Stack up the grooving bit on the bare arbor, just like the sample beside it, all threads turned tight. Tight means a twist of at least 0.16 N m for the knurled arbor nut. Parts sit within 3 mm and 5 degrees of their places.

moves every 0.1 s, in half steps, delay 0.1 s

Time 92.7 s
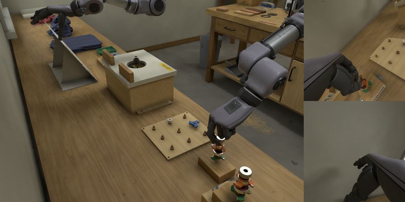C532 R390564499443580481418444509096t515488623i526605624m505606625r484606622l460602603e499555561 L550617390500600500599500512018t516472625i522438626m505439625r488458556l472460551e623529443

L503500496500590500500t499485495
L503500496500600500500
L503500496500606500500
L502500495501612497500
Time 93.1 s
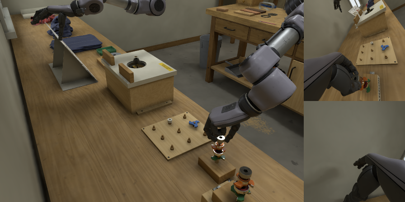C532 R390564499443580481418444509096t515488623i526605624m505606625r484606622l460602603e499555561 L550617390500600499583500444018t516471624i522438626m505438625r488458556l472460551e606534437

L502500495501612497500
L501500497501584497500t499487497m500507497
L499498498501540497500
hold
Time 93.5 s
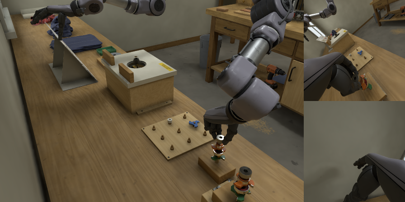C532 R390564499443580481418444509096t515488623i526605624m505606625r484606622l460602603e499555561 L550617391500600500539500408018t515471624i522438626m505438625r488458556l472460551e585538434

hold
L499500498500500500500
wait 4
L498500496500498500500t500492498i500506498m500504498
L498500496500494500500t500499500i500501500m500501500
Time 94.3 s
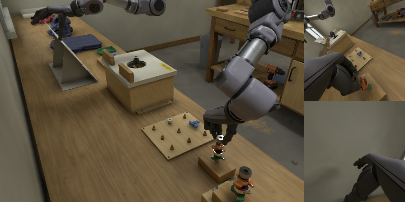C532 R390564499443580481418444509096t515488623i526605624m505606625r484606622l460602603e499555561 L550617391500600500539500408018t515471625i522438626m505438625r488458556l472460551e584538434

L498500496498492501500t500501500i500499500m500499500
L498502496498486501500
L500502496499450498500t500501500i500500499m500499500
L501500497499410498500t500501500i500500499m500499500
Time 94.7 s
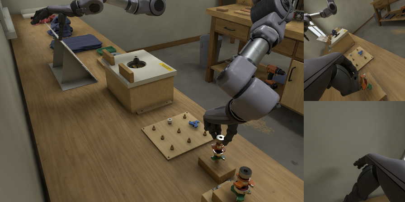C532 R390564499443580481418444509096t515488623i526605624m505606625r484606622l460602603e499555561 L550617390500600500549500413022t515473625i522435627m505437625r488458556l472460551e591538435

L504500500500394500500t500505500i500497499m500496500
L502498499499390503500t500503500i501495499m500495500r500502504l500502504
L499498498499398503500t500501500m500496500r500503506l501503505
L501500502499408503500m500498500r500503507l501502506
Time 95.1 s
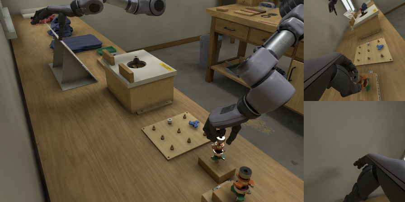C532 R390564499444580481418444509096t515488623i526605624m505606625r484606622l460602603e499555561 L550617390502600500596498471029t515476625i522431625m505432625r488459558l472461553e616531439

L499502503499414503500i500501500r500501506l500501505
L499500503499422503500
L496498502499426503500r500499503
L496498502498426501500i500501500
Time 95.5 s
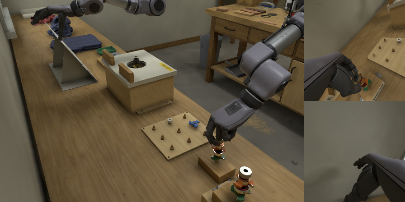C532 R390564499444580481418444509096t515488623i526605624m505606625r484606622l460602603e499555561 L550617390501600501595499532029t515475625i522431625m505431625r489461565l473462559e625532447

L498500501498424501500
L498500501498420501500
L498502501498412501500
L498502501497398499500
